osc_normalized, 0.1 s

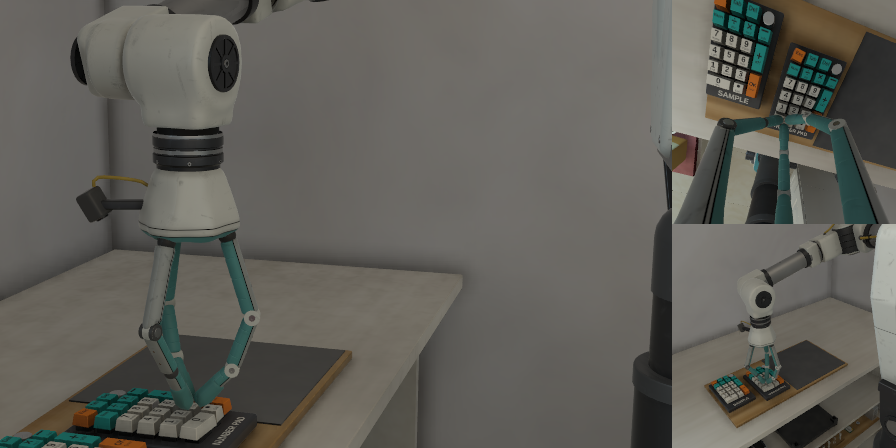R 442 39 67, 1 0 -100, -28 -96 0, 4, tips 0 -9 199, 8 5 198, -7 4 198. Base. Camera 138 891 399, 20 -96 -20, -98 -20 1

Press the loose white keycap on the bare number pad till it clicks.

[0.042, 0.008, 0.056, 0.000, 0.000, 0.000, 0.46, 0.000, -0.035, 0.002, 0.000, 0.000, 0.000, -0.007, 0.009, 0.001, 0.002, 0.000, 0.000]
